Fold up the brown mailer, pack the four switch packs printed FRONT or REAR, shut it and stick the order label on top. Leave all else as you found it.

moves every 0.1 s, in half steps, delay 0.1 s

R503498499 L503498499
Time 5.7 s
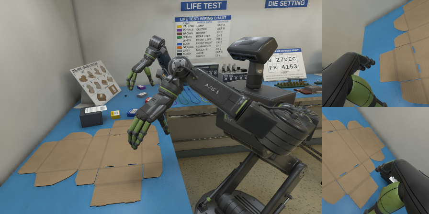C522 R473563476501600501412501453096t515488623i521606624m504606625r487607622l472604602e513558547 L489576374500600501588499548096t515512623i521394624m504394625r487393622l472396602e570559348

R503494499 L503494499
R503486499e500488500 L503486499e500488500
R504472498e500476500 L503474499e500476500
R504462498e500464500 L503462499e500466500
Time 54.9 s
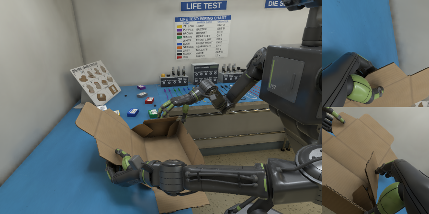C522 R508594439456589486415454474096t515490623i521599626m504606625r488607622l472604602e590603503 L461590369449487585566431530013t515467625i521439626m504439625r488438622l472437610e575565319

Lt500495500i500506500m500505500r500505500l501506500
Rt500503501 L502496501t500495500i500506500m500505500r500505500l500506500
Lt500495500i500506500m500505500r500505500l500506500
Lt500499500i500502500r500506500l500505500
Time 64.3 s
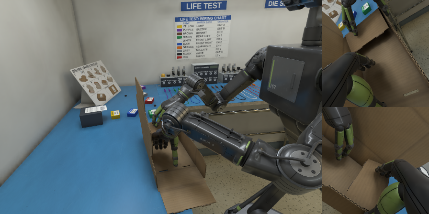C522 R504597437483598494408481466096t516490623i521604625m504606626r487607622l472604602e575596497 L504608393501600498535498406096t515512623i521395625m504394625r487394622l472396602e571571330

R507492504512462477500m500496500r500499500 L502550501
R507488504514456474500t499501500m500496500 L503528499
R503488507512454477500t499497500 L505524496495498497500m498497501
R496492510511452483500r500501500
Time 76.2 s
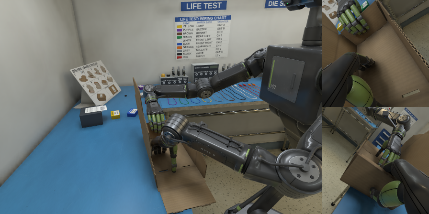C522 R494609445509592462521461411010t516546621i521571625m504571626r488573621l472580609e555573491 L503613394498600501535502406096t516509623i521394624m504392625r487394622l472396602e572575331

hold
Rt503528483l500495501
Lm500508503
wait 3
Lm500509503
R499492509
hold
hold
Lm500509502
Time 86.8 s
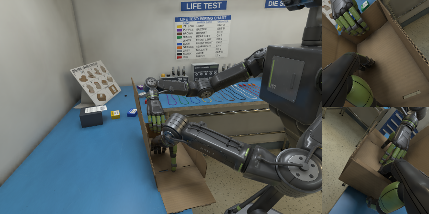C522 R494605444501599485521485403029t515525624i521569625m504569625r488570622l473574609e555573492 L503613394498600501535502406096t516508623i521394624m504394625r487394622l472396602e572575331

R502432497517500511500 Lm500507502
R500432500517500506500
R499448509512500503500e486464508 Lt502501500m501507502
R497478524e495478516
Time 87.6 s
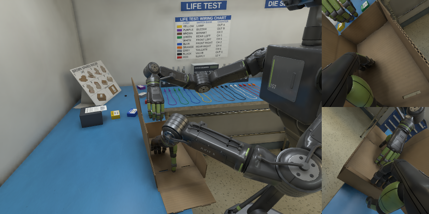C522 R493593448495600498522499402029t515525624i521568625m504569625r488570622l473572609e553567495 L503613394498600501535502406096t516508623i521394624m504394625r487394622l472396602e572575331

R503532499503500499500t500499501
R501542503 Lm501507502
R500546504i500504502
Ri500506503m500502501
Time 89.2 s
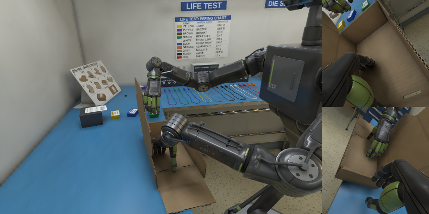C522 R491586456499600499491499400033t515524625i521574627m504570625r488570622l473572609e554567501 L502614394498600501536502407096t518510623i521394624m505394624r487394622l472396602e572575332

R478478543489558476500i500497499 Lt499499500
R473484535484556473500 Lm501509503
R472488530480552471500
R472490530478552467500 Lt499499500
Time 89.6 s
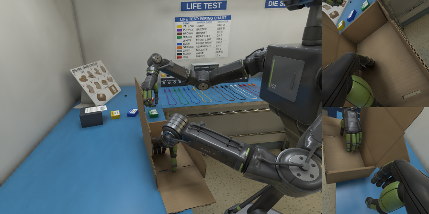C522 R486581465517597484446495416031t515524625i521569625m504570625r488570622l473572609e556566506 L503613394498600501536502407096t517509622i521394624m505393625r487394622l472396602e572575331

R473490528478550467500
R468492520476550471500 Lt498499500
R461494509473550471500 Lm501509503
R449496491468550475500
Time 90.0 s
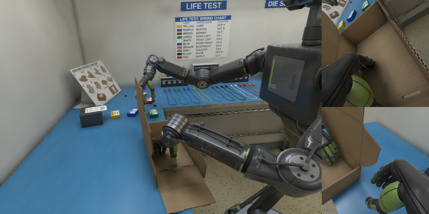C522 R479579469527586457418498443031t515524625i521569625m504570625r488570622l473572609e555564506 L503613394498600502536502407096t517509622i521394624m504393625r487394622l472396602e572575331

R441496474468548480500
R456498453472540485500
R483498437482526491500 Lm501509502
R514500436490512496500
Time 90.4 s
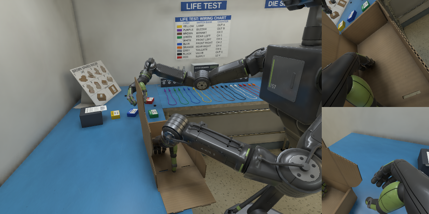C522 R470578461522573435405500468031t515524625i521569625m504570625r488570622l473572609e554565501 L503613394498600502536502407096t517509622i521394624m504394625r487394622l472396602e572575331

R540498452 Lt498499500m500509502
R558500475500494500500
R569502496500486500500
R571504493500482500500e529532525
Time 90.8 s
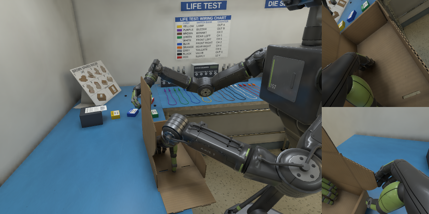C522 R479578453522571433405500468031t515524625i521570625m504570625r488570622l473572609e558574501 L503613394498600502535502407096t516509622i521394624m504394625r487394622l472396602e572575331

R568504474500480500500i501498500e524526515
R555502450498478499500
R541500436498478499500 Lm501507503
R524500451500484500500i501496499
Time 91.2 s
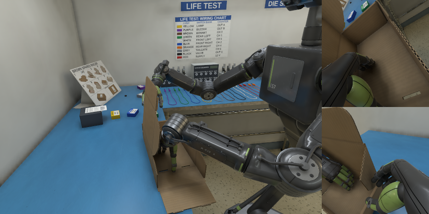C522 R493580445533571437411500454031t515524625i521570626m504570625r488570622l473572609e563581503 L503613394498600502535502407096t515509622i521394624m504394625r487394622l472396602e572575331

hold
R498496515
R491492541
R487490558
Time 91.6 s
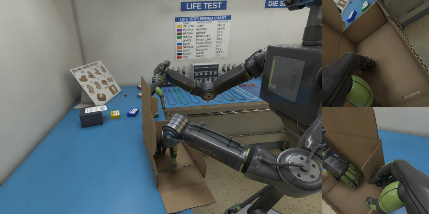C522 R493579445535571438413500451030t515524625i521567625m504570625r488570622l473572609e563581502 L503613394498600502535502407096t515508622i521394624m504394626r487394622l472396602e572575331

R488490561i500501501
R492494542i500501501 Lm501507502
R498496515i500501500
hold
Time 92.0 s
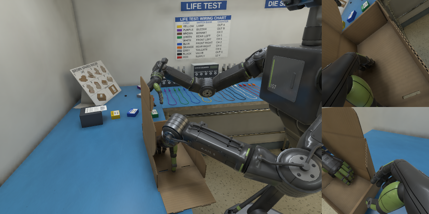C522 R491578455535570438413500451030t515524625i522568626m504570625r488570622l473572609e562577506 L503613394498600502536502407096t515508622i521394624m504394626r487394622l472396602e572575331

R501498498
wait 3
R500500496 Lm501507501
hold
Lt500499500
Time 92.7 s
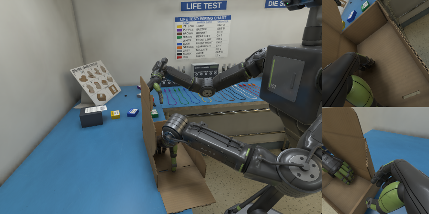C522 R491578455535571438413500451030t515524625i522568625m504570625r488570622l473572609e562577506 L503613394498600502536502407096t515508622i521394624m504394625r487394622l472396602e572575331

Ri499501501 Lt500499500
hold
R504498500503498502500t500495500i499508501m500505500r500505500l500505500 L509516494m502506503
R522496509519492514500t500483500i500522499m500517500r500516500l500516500 L518484495
R541492517537486528500t500472500i500537497m500522501r500527500l499526496 L525444494t500502501
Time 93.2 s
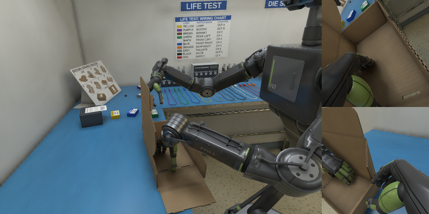C522 R491578455535571439413500450032t515523625i520570626m504571625r488571622l473573609e562577506 L503613394498600501535501407096t515508622i521394624m504393625r487394622l472396602e572575331

R554490520545482533500t501473499i500540493m500528500r500526501l500523493 L527406498t500504501m500503501
R558490520547482534500t501480497i500529492m500522499r500520499 L528390496499498497500m499496499e487454480
R557492522546482536500t500490498i500510497r500511499l500507496 L530404479508486491500m499495498
R551494516544480535500i501495503 L531424458517470485500m499496498
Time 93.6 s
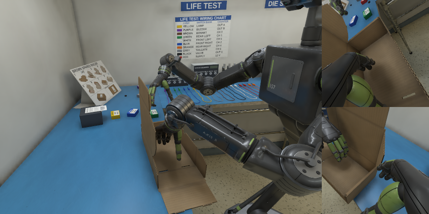C522 R500578460521592468420497440096t515493624i520614620m504601626r487602623l473599605e566577515 L508597393501600499536499407096t515512623i521394624m505398627r487394622l472396602e571569327

R544500490538474529500i501490505m500501500 L528452440523458479500m499498499
R533508459528468523500i500491504 L525480431526454474500
R517512432516464512500 L523492427529450473500
R504516415505466503500 L524492428528450475500
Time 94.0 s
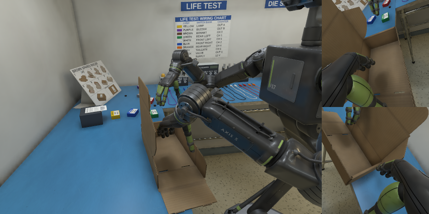C522 R509579458501600499436500423096t515488623i521607624m504606625r487607622l473601604e567576516 L515586381515597519564505424096t515512623i521394624m504394625r487394622l472396602e582568313

R498516409500466500500 L526494429528450475500
R497520411499466502500 L527498434530450474500
R494528416499468502500 L526508443533450478500
R489540424500472500500 L524520454534452484500e587500460
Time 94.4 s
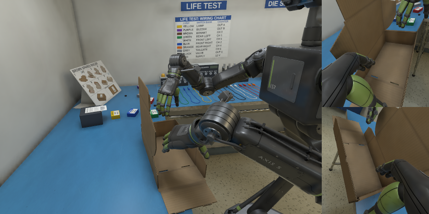C522 R509583441500600500455500411096t515488623i521606624m504606625r487607622l473602604e562576507 L519585368520588543587505450096t515512623i521394624m504394625r487394622l472396602e595569305

R480554438500478500500 L522532464536452487500
R473566450500486500500 L518542476540452492500
R472574461500490500500 L517552487541454495500
R473574469500492500500 L519558493543454496500
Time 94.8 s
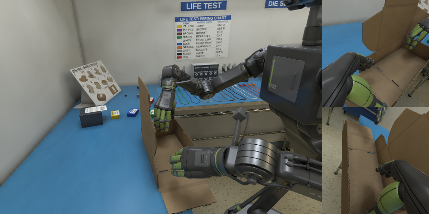C522 R504594427500600501470501405096t515488623i521606624m504606625r487607622l473602604e558578496 L523591361507570571599504486096t515512623i521394624m504394625r487394622l472396602e614569297

R481566481500494500500 L518558495542454498500
R490560489 L518556495539456498500e556520505
R498552496 L513534499523472501500e530514505
R502546501
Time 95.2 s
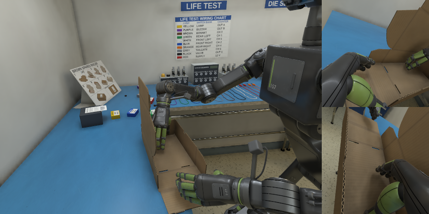C522 R499609421501600502475502403096t515488623i521606624m504606625r487607622l473602604e559581489 L526602360481545587598501521096t515512623i521394624m504394625r487394622l472396602e629573297

R501528503 L501498503500498500500
hold
hold
Rm499501502
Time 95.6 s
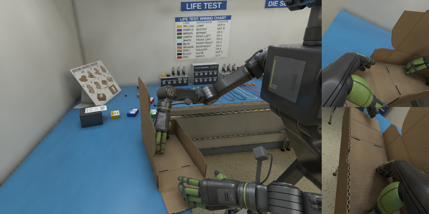C522 R499613421499600498475498403096t515488623i521606624m505606624r487607622l473602604e560583489 L526604360477542587597500526096t515512623i521394624m504394625r487394622l472396602e630573297

R504520505508500495500m499502502
hold
Rm498503502 L498500503
R502522504 L495500504
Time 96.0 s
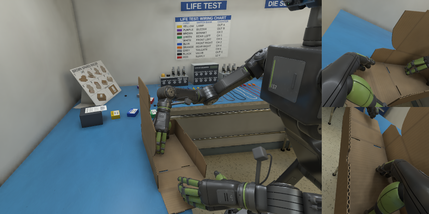C522 R499613421498600498475498403096t515488623i521606624m505605625r487607622l473602604e560583490 L526604360477543587597500526096t515512623i521394624m504394625r487394622l472396602e630573297

Rm498503502
hold
Rm498504501
hold
Rm497505501 L495502516
L488506545e477510507
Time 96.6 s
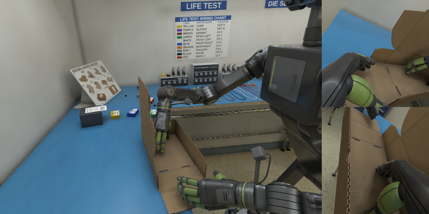C522 R499613421498600498475497403096t515488623i521606624m505605625r487607622l473602604e560583490 L526604360477543587597500526096t515512623i521394624m504394625r487394622l472396602e629574297

L479506563e473544528
Rm497506500 L469504563500498500500e476570546
L454504547e466562547
L438502520500498500500e448534534
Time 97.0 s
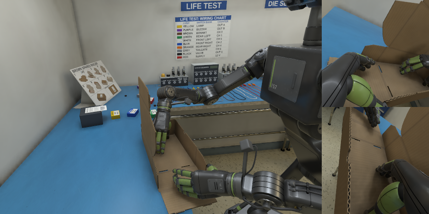C522 R499613421498600497475497403096t515488623i521606624m504605626r487607622l473602604e561583490 L522605372477542588597500526096t515512623i521394624m504394625r487394622l472396602e625582303

Rt501500500m497506500 L433500517
L443500535
L460500555
Rm497507500 L472502570
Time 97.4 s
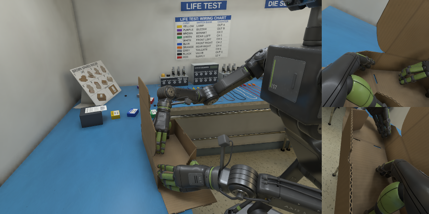C522 R499613421498600498475497403096t515488623i521606624m504605625r487607622l473602604e561583490 L510605377476542587597500526096t514514622i521394624m504394625r487394622l472396602e613589311

L492502535
L512500465m501497500
Rm497507500 L529500409m501497499
L536500390
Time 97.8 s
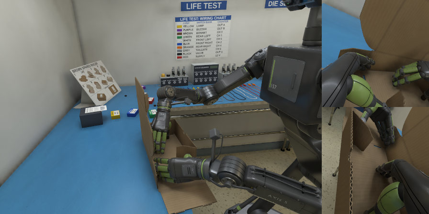C522 R499613421498600497476497403096t516488623i521606624m504606625r487607622l473602604e561583489 L508605382476542587596500526096t515512623i521394624m504395626r487394622l472396602e611592314

Rt499500500 L527502394
Rt499500500m498503501 L503500405
L471498430
Rm499500501 L439498466
